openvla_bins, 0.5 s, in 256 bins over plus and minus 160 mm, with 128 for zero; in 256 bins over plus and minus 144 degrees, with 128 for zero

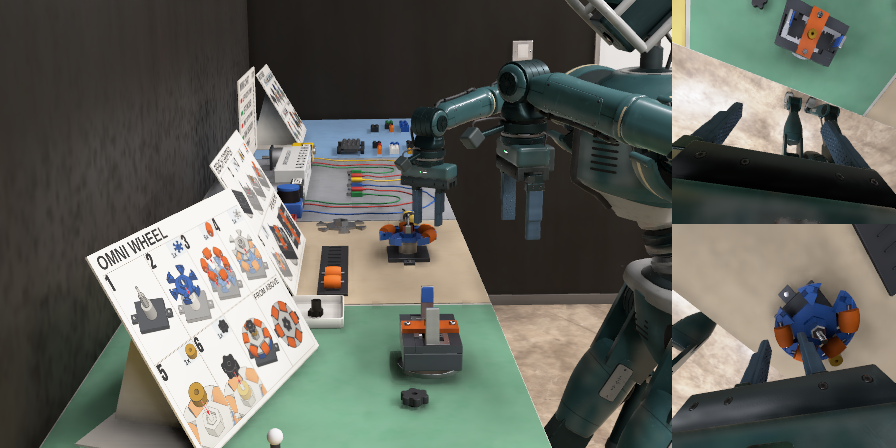R 197 -11 2095, 1 97 25, -85 -12 51, 37. L 276 -4 1469, 2 97 25, -12 -25 96, 110. Base. Camera 1454, -2 -97 -25

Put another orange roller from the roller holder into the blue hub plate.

59 132 75 128 149 135 108 128 128 128 128 128 128 255 128 128 128
